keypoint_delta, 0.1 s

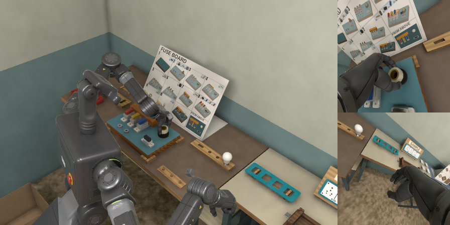R 196 1100 822, 0 100 0, 88 0 48, 28, tips 15 25 125, 24 68 125, 7 68 125, -10 41 66, -21 39 59. L -14 1191 1389, 0 100 0, -52 0 -85, 46, tips 15 -15 125, 24 -74 125, 7 -77 125, -10 -40 66, -21 -39 60. Base. Camera 1272, 1 62 79, 100 -1 0

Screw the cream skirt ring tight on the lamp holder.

R500500500495500497503500502t500500500i500500501m500500500l500500500 L500500499491501533507501468t500489499i499503500m499505499r500500498l500500498 B500500500
